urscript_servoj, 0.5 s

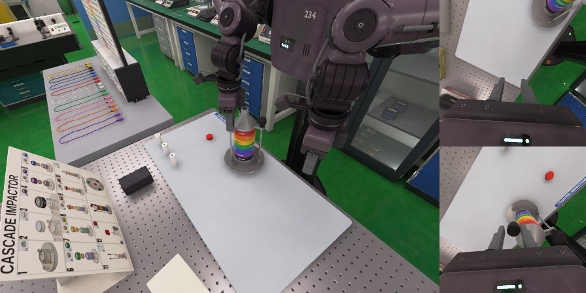R joints 128 4 -121 103 -55 30 52, 424 26 234, 1 0 -100, -69 -73 -1, 35. L joints 144 63 -135 124 -82 20 77, 390 299 263, 0 0 -100, -91 -41 0, 35. Torso joints 762. Base. Camera 728 465 652, -36 -62 -70, -82 56 -7
servoj([2.2289, 0.0672, -2.1036, 1.7924, -0.9554, 0.5306, 0.9030]) # right
rq_move(175) # right
servoj([2.5175, 1.1053, -2.3649, 2.1665, -1.4311, 0.3553, 1.3504]) # left
rq_move(174) # left
set_torso([0.762])
set_base([0.000, 0.000, 0.0000])

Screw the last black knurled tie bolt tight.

servoj([2.3748, -0.0133, -2.2645, 1.8258, -0.6925, 0.6171, -0.0593]) # right
servoj([2.5164, 1.1059, -2.3655, 2.1670, -1.4299, 0.3537, 1.3506]) # left
